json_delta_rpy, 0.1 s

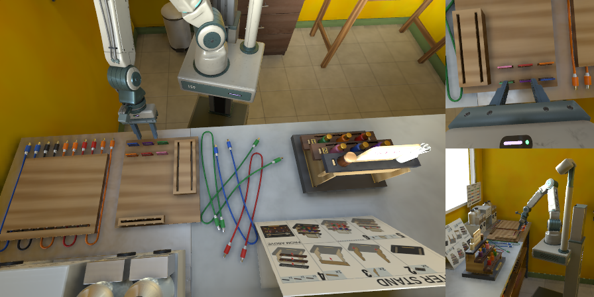R 471 -143 88, 33 9 -94, 28 -96 0, 48. Base. Camera 740 193 740, -39 -8 -92, -21 98 1

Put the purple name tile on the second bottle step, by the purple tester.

{"arm": {"position": {"x": 0.5, "y": -2.8, "z": -6.5}}}
